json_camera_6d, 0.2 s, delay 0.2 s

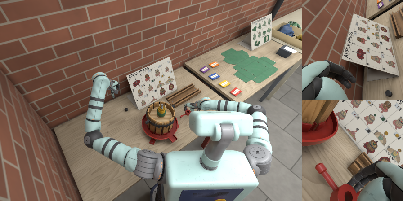R 281 85 1280, -3 64 77, -66 -59 47, 35, tips 13 15 104, 18 63 105, 3 63 105. L -217 -49 1027, -3 65 76, -27 73 -63, 53, tips 13 -6 105, 18 -72 105, 3 -72 105. Base. Camera 1092, 3 -65 -76
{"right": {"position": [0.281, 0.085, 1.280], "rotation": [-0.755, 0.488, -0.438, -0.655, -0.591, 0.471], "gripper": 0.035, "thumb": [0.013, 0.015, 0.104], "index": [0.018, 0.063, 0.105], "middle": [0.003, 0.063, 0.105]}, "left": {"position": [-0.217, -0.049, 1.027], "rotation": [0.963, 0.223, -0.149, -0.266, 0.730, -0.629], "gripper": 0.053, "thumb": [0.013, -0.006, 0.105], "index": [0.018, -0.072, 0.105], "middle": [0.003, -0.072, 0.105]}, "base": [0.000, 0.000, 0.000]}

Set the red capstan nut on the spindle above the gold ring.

{"right": {"position": [0.235, 0.032, 1.195], "rotation": [-0.400, 0.693, -0.599, -0.916, -0.322, 0.239], "gripper": 0.020, "thumb": [0.014, 0.034, 0.100], "index": [0.017, 0.051, 0.103], "middle": [0.004, 0.056, 0.103]}, "left": {"position": [-0.217, -0.048, 1.027], "rotation": [0.963, 0.222, -0.149, -0.266, 0.731, -0.629], "gripper": 0.053, "thumb": [0.013, -0.006, 0.105], "index": [0.018, -0.072, 0.105], "middle": [0.003, -0.072, 0.105]}, "base": [0.000, 0.000, 0.000]}
